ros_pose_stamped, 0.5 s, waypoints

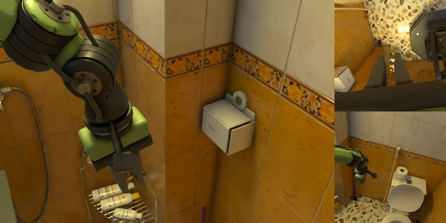R -223 -344 984, 0 -16 -99, 0 99 -16, 20. Camera -595 -211 1404, 71 -39 -59, -48 -88 0
pose: {position: {x: -0.2229, y: -0.3441, z: 0.9841}, orientation: {x: 0.001, y: 0.997, z: -0.078, w: 0.001}}
gripper: {position: 0.0197}

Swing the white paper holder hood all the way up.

pose: {position: {x: -0.1547, y: -0.4332, z: 0.9155}, orientation: {x: 0.001, y: 0.980, z: -0.199, w: 0.000}}
gripper: {position: 0.0001}
